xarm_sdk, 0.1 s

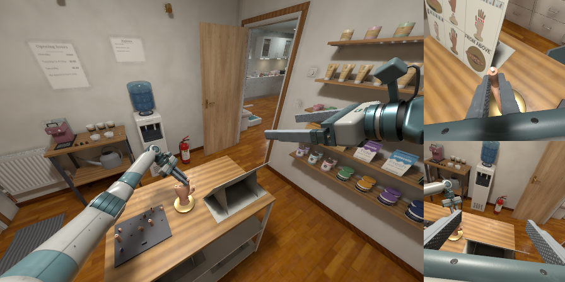R 523 -186 670, 76 50 -41, 59 -80 12, 128. L 727 189 204, -9 -68 -73, -99 15 -1, 17. Base. Camera 143 3 841, 86 5 -52, 6 -100 0
right.set_servo_cartesian([522.7, -185.8, 670.3, 163.7, -64.7, 51.3])
right.set_gripper_position(850)
left.set_servo_cartesian([726.6, 189.5, 204.3, -179.0, -43.0, -99.2])
left.set_gripper_position(111)
base.move(0.0, 0.0, 0.0)

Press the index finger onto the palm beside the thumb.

right.set_servo_cartesian([523.8, -185.4, 669.9, 163.7, -64.7, 51.3])
left.set_servo_cartesian([725.3, 190.5, 186.8, -179.3, -42.3, -99.0])
left.set_gripper_position(1)
base.move(-0.1, 0.0, 0.0)
